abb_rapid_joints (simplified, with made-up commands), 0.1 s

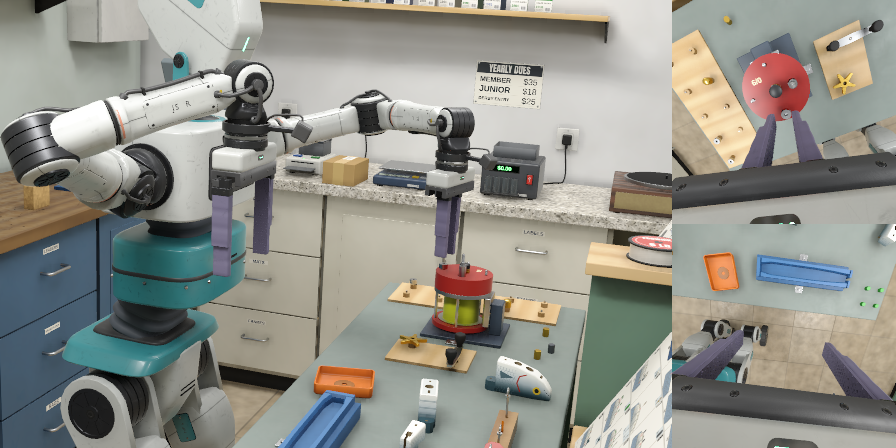R joints -23 109 54 118 120 -106 45, 320 -340 271, 0 0 -100, 0 -100 0, 128. L joints 108 44 -100 89 -77 93 -150, 505 251 167, 0 0 -100, -24 -97 0, 26. Torso joints 370. Base. Camera 877 -1585 654, -31 92 -23, 94 33 5
T_ROB_R: MoveAbsJ [-23.0,109.0,54.2,118.3,120.5,-106.3,45.1], v10, fine, tool0;
T_ROB_R: g_MoveTo 128.0;
T_ROB_L: MoveAbsJ [108.2,44.4,-99.9,88.7,-77.0,93.1,-150.3], v10, fine, tool0;
T_ROB_L: g_MoveTo 26.4;
Set_torso [369.6];
Set_base [0.0,0.0,0.0];

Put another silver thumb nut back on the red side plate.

T_ROB_L: MoveAbsJ [109.0,47.4,-100.3,89.3,-77.2,93.9,-142.7], v150, fine, tool0;
Set_base [0.1,0.0,0.0];
